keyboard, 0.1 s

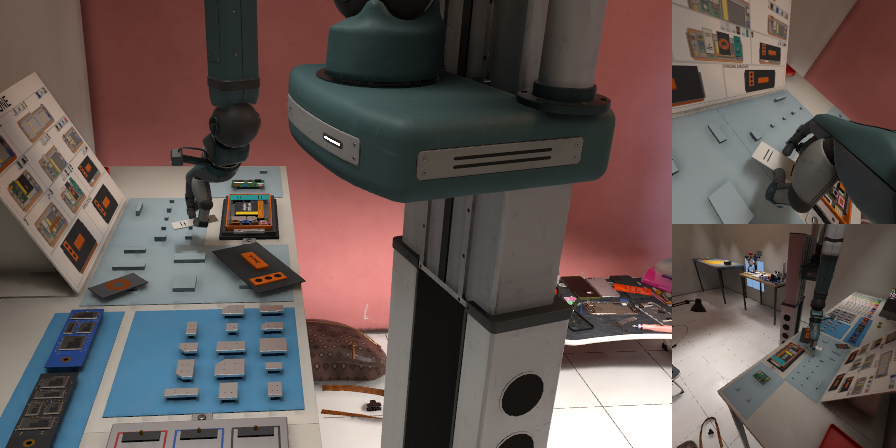R -235 487 1174, -13 99 -10, -39 4 92, 12, tips 17 28 107, 19 64 108, 6 45 62. Base. Camera 527, 1 38 93, 100 -3 0

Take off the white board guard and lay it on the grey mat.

> a16 s17 q3 x12
